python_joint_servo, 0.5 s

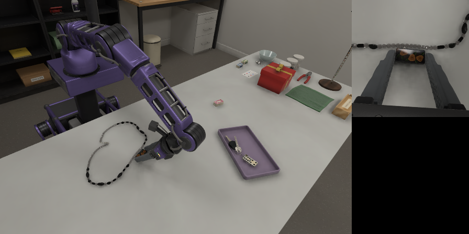R joints 2 72 13 56 -22 97 -8, 513 -16 765, -65 -25 -72, -36 93 0, 48. Torso joints 61. Camera 950 -297 1370, -55 54 -64, 66 75 6
arm.servo_j([0.035, 1.259, 0.222, 0.973, -0.383, 1.699, -0.137])
arm.gripper.move(0.048)
torso.move(0.061)

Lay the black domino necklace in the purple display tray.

arm.servo_j([0.037, 1.020, 0.228, 1.249, -0.432, 1.665, -0.204])
arm.gripper.move(0.042)
